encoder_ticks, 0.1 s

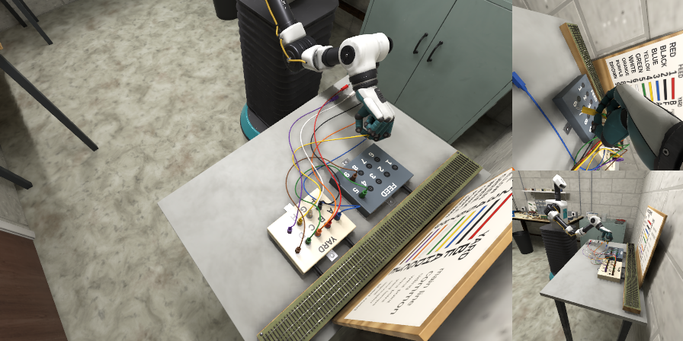R joints 50 4 84 -11 -78 -24, 676 -328 98, 21 -46 -86, 97 19 13, 0, tips 17 40 105, 19 55 107, 6 45 63, -10 43 56, -22 42 51. Torso joints 270. Base. Camera 829 -791 694, -40 26 -88, 62 78 -5
2619,2094,3009,1922,1158,1777,0,17,40,105,19,55,107,6,45,63,-10,43,56,-22,42,51,270,0,0,2048

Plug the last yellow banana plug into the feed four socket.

2651,2088,2854,1795,1365,1708,0,19,51,99,22,44,101,6,45,63,-10,44,56,-22,42,51,270,0,0,2048
